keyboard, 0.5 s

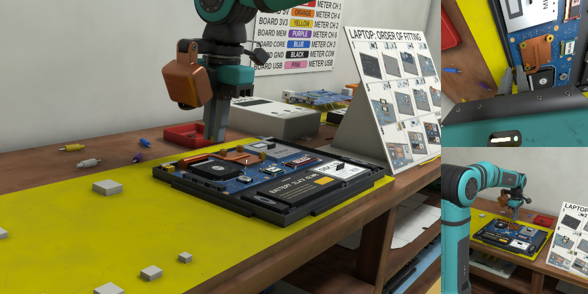R 11 216 868, 0 100 0, 77 0 -64, 11. Camera 1086, 3 27 96, 100 -10 0

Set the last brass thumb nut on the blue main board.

> d42 f2 s40 q58 x11
